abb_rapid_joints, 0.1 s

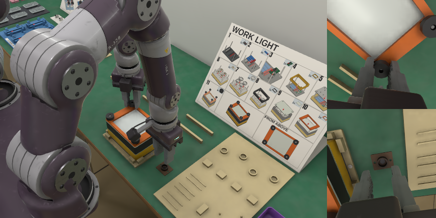R joints -11 20 38 109 1 12 9, 356 -133 864, 0 0 -100, 2 -100 0, 31. L joints -19 24 29 103 -2 23 -124, 401 73 898, 2 1 -100, -58 81 0, 24. Torso joints 719. Base. Camera -6 -555 1543, 48 56 -67, 76 -65 0
T_ROB_R: MoveAbsJ [-10.6,19.9,38.5,109.3,0.7,12.0,8.6], vmax, fine, tool0;
T_ROB_R: g_MoveTo 31.1;
T_ROB_L: MoveAbsJ [-19.2,24.3,28.7,102.7,-1.6,23.4,-123.9], vmax, fine, tool0;
T_ROB_L: g_MoveTo 23.8;
Set_torso [718.9];
Set_base [0.0,0.0,0.0];

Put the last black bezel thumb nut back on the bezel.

T_ROB_L: MoveAbsJ [-19.2,24.5,28.5,102.7,-1.2,23.7,-153.3], vmax, fine, tool0;
T_ROB_L: g_MoveTo 14.1;
Set_base [0.1,-0.1,0.0];
